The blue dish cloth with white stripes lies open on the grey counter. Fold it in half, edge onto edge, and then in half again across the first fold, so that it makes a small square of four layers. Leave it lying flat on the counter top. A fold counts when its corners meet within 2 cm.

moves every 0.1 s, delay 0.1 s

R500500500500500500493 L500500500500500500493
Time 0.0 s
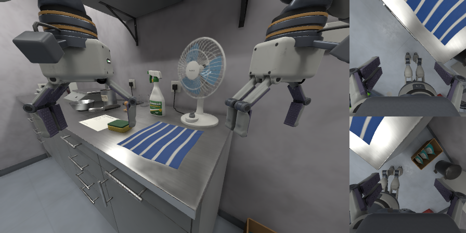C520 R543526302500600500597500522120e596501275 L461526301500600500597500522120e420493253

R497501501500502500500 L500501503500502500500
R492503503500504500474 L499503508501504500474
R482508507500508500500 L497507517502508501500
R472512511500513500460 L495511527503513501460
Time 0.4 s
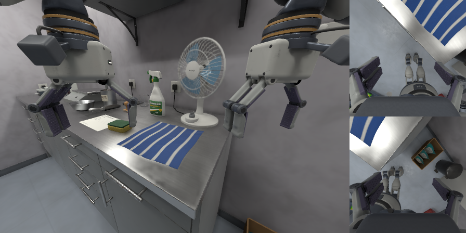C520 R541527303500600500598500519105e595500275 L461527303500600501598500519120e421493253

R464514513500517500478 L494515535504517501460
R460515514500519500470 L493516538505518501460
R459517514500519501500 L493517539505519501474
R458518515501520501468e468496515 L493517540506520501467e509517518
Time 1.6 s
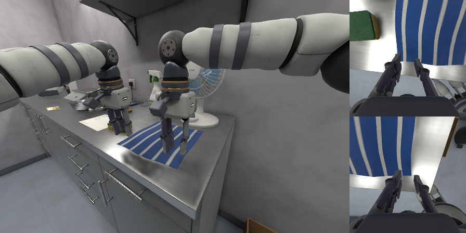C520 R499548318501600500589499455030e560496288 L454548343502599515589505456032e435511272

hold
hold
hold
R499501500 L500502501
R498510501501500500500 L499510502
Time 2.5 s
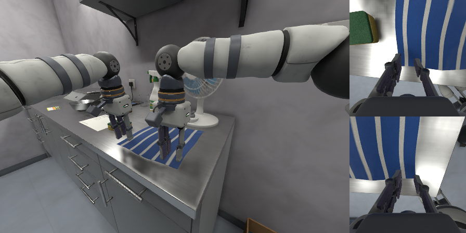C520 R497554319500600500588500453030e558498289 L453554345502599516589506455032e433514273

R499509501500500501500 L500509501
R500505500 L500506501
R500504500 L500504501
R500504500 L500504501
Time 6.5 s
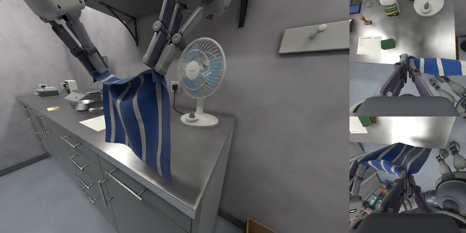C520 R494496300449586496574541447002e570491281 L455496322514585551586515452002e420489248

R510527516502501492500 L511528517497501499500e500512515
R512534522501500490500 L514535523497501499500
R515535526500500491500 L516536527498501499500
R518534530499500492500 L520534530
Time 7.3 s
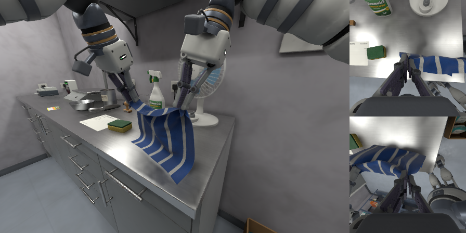C520 R504517317465594496580528447002e572497286 L466517340516587546586511449002e428497261

R519530531499500493500e497511510 L520530531
R514523524499500495500 L515522525
R509515516500500496500 L510515517
R504507507 L505507509
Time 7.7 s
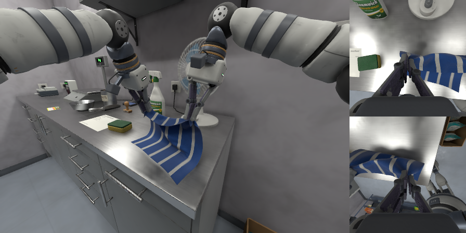C520 R512529330473596494582520446002e571502290 L474530352516588546586511449002e438504268

R501502502
R500500500500500500500 L500500500
hold
hold
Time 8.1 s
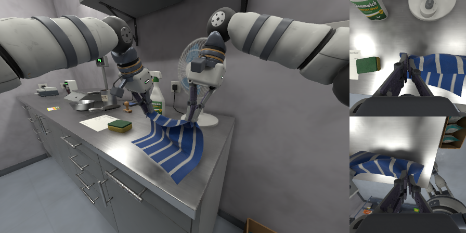C520 R512530331475597495582519446002e571503291 L475531354516587546586511450002e440505270

hold
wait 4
R501502499500502499500 L504502502501502499500
R502505497500504498500 L508504505502504498500
R503510494500508497500 L514509509503509496500
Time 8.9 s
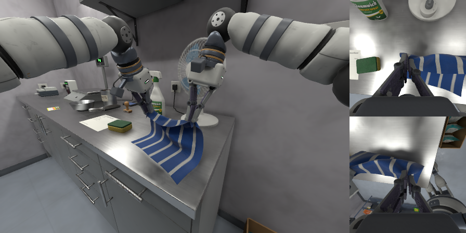C520 R512530331475597495582518446002e571503291 L475531354516587546585511449002e440505270

R501514491500511495500 L517514510503512495500
R493519484500512493500 L509520503499513499500
R484522479500511491500 L496522493493511505500
R477525475500509490500 L485523484489508509500
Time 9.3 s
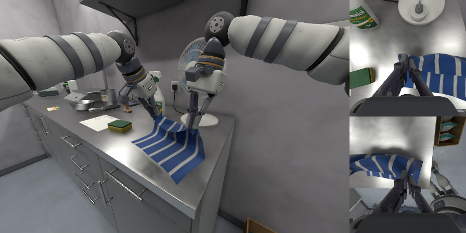C520 R512535327480598498575514436002e574502289 L480536357526585545578509438002e440509272

R476525476500506491500e483497502 L481524481488505511500e499508504
R477525479500503493500 L480524482489503510500
R479525481500502494500 L481524483491501509500
R482523483499501495500 L483522485493500508500
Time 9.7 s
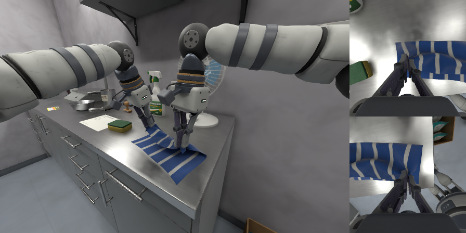C520 R504545318493600500571505429002e568500290 L474545350518593531572509431002e439512273

R484522485499500496500 L485520486494499507500
R489518489499500497500 L489516490495499506500
R492512493500500498500 L493511494
R496505496 L496505497498500502500
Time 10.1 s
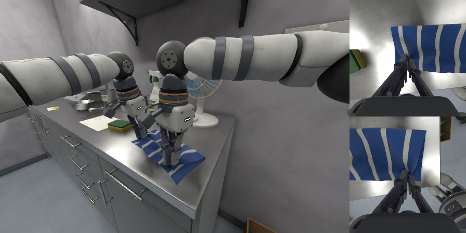C520 R497554312499600500570500429002e562500290 L469553345509597523571510430002e434513273

hold
hold
hold
R499504499500501500500 L500504500500501500500
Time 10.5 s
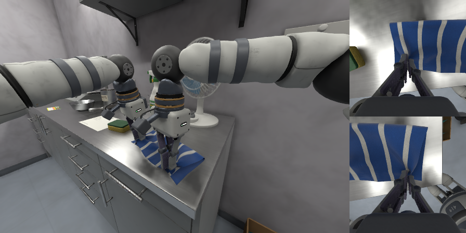C520 R496555311500600500570500429002e561500291 L468554344508597522571510430002e434513273

R498508499500502500500 L499508500
R497510499e499505504 L499511500500502500500
R498510499 L500510501
R499507500500501500500 L500507500
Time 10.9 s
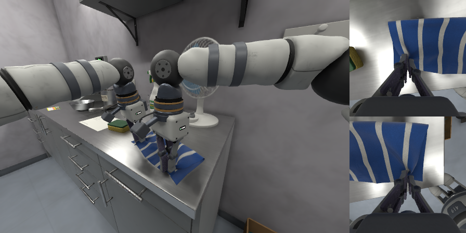C520 R496557311500600500569500428002e560500291 L467556344508597521571510430002e433514273

R500505500500501500510 L500505500500500500510
R501502499500500500507 L498503501500500500507
R502502498500500500513 L497503503499500499514
R503502497 L496502504
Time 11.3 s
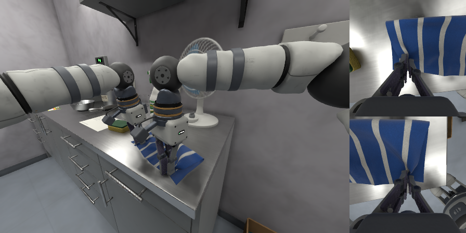C520 R495559311500600500568500427002e560501292 L467558345508597522570510429002e432514273

R504502497499500500512 L497502504499500499519
R504502497 L497502505
R504502496500500499522 L497501504499500500523
R504502496500500499500 L496502504
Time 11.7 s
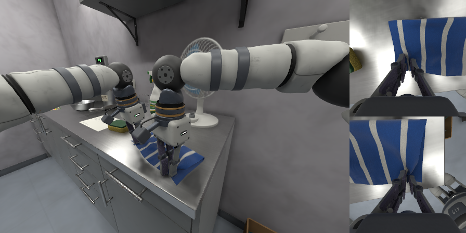C520 R497559310499600500569500427013e562501292 L466558346509597521570508429020e433515274

R503503498 L497502504
L497502504500500499500
R502502499 L499503502
hold
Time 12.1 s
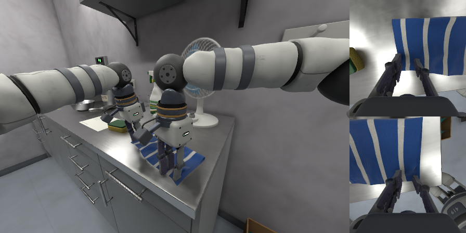C520 R497559309499600501568501427029e563501291 L465558347510598520570507429031e435516275

hold
hold
R500498500 L500498501
R500492501 L499492501
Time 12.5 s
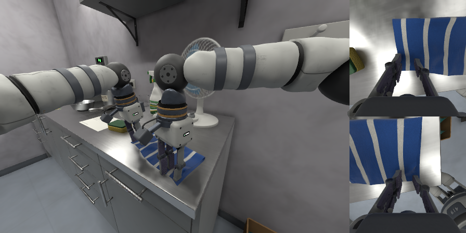C520 R498559309500600500569501427029e563500291 L465558347510598520570507429031e434516275

R499483504 L497481498
R498477508500500500518 L494473492
R495481514e490500501 L484472482
R493488521500500500534 L474475472
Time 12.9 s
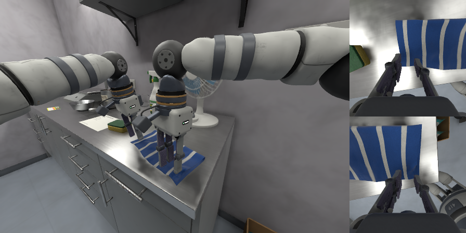C520 R497552310500600500569500427030e562499290 L463550345510597520570507429031e435513273

R491496527 L467479465e451486476
R490499530500500500540 L465480462e452489473
R491502530 L465481462e457492472
R491502529 L465481462
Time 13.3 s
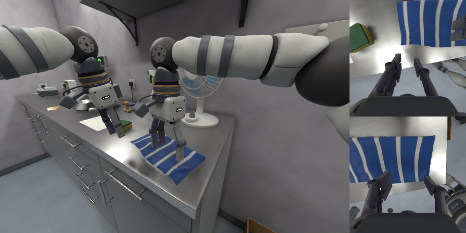C520 R494550319500600499568499427079e555501292 L453543334510597521570508429031e419507264

R492503526 L465481462
R492504523501500499500 L466481463
R493505521 L468481465
R494506518 L471483468
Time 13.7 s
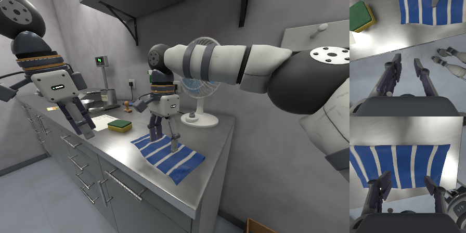C520 R491551330501600499569499427079e547504293 L438534318510597521570508429031e404504252

R496505513 L477487476
R497504508 L485491484e491501490
R499502505 L493496492e496502497
L497499497
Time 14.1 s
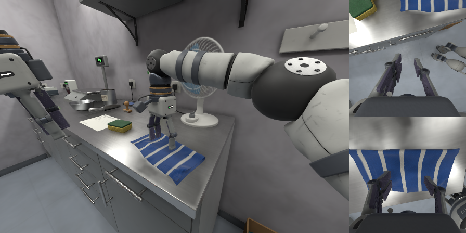C520 R489552335501600499569499427079e541507294 L430529309510597520570508429031e398504243

hold
hold
hold
R500504500
R499511499
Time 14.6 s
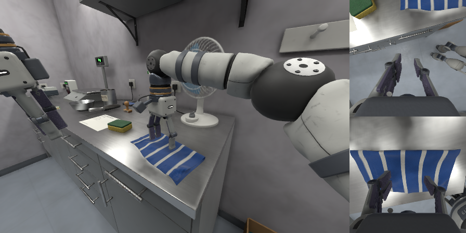C520 R489552335501600499569499427079e541507294 L430529309510597520570507429031e397504243

R498516499500499501500
R498517499
R499514499
R500510500
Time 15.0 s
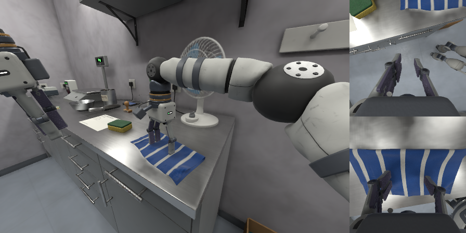C520 R488557335500600500569500428079e543508295 L430529309510598520570507429031e398504243

R500507500
R500506500
R500505500
R500504500
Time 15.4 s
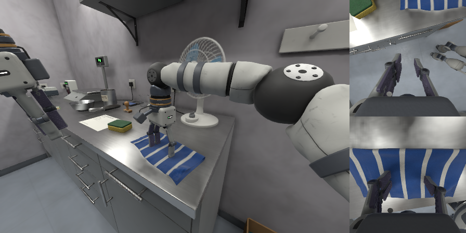C520 R488560335500600500569500428080e543509296 L430529309510597520570507429031e397504244

hold
R500503500
R500503500500500500490
R499503500500500500490
R499502499500500500490
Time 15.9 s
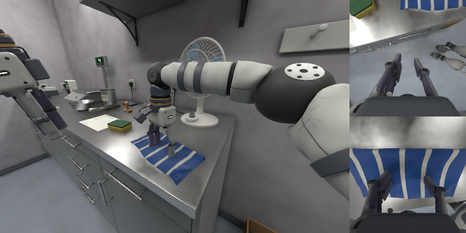C520 R488560334499600500569500428080e544509296 L430529309510598520570507429031e397504243

R498502499
R498504499500500500490
R498504499500500500490
R498505499500500500490
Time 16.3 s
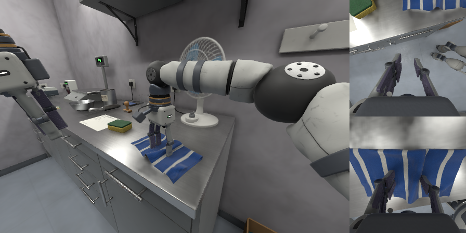C520 R488559334500600500569500428061e543508296 L430529309510597520570507429031e397504243

R498504499500500500490
R498505499500500500490
R498505499500500500490
R498505499500499500490
